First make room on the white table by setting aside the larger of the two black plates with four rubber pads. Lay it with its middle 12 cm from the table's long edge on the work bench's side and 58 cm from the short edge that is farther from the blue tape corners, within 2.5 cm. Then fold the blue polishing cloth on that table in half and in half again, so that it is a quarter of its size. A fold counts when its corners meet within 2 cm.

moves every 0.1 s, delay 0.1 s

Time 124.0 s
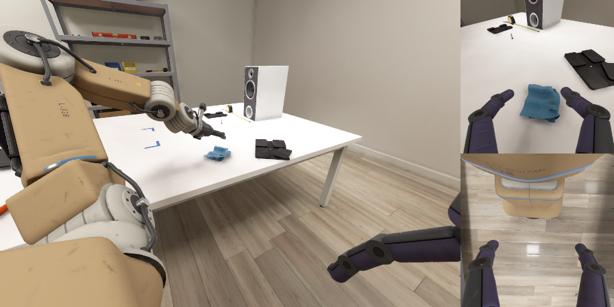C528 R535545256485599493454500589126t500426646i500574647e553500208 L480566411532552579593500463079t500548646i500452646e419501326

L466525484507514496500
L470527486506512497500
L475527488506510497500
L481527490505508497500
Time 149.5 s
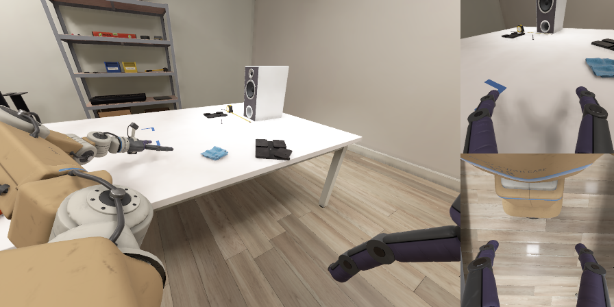C528 R535545256485599493454500589126t500426646i500574647e554500208 L419581423551538578584500445126t500574646i500426646e398528319

hold
L500498499
hold
hold
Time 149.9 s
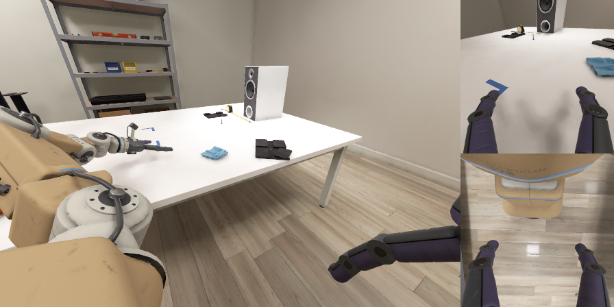C528 R535545256485599493454500589126t500426646i500574647e554500208 L418581424550537578584500446126t500574646i500426646e398528319

hold
hold
hold
hold
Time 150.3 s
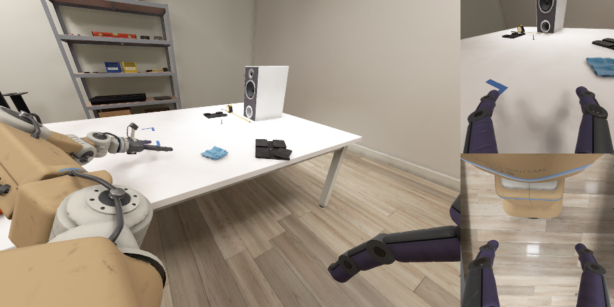C528 R535545256485599493454500589126t500426646i500574647e554500208 L418581424550537578584500446126t500574646i500426646e398528319

done
